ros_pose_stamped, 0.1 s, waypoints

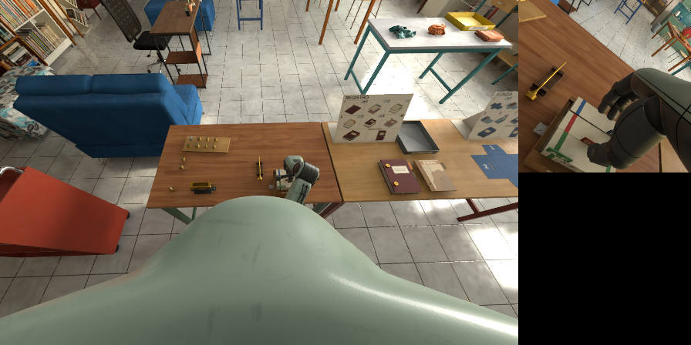R 522 -149 154, 0 0 -100, 100 3 0, 51, tips 19 21 149, 31 92 150, 8 91 150, -13 49 77. Base. Camera 96 0 931, 49 0 -87, 0 -100 0
pose: {position: {x: 0.5223, y: -0.1489, z: 0.1543}, orientation: {x: 0.696, y: 0.718, z: -0.003, w: 0.001}}
gripper: {position: 0.0515}
thumb: {thumb_x: 0.0189, thumb_y: 0.0209, thumb_z: 0.1486}
index: {index_x: 0.0306, index_y: 0.0916, index_z: 0.1496}
middle: {middle_x: 0.0083, middle_y: 0.0913, middle_z: 0.1502}
ring: {ring_x: -0.0132, ring_y: 0.0491, ring_z: 0.0773}
base: {forward: 0.0000, left: 0.0000, turn_left: 0.000}

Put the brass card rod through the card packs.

pose: {position: {x: 0.5222, y: -0.1488, z: 0.1947}, orientation: {x: 0.696, y: 0.718, z: -0.002, w: -0.001}}
gripper: {position: 0.0517}
thumb: {thumb_x: 0.0191, thumb_y: 0.0199, thumb_z: 0.1484}
index: {index_x: 0.0306, index_y: 0.0915, index_z: 0.1491}
middle: {middle_x: 0.0082, middle_y: 0.0911, middle_z: 0.1502}
ring: {ring_x: -0.0133, ring_y: 0.0490, ring_z: 0.0792}
base: {forward: -0.0010, left: 0.0000, turn_left: 0.000}
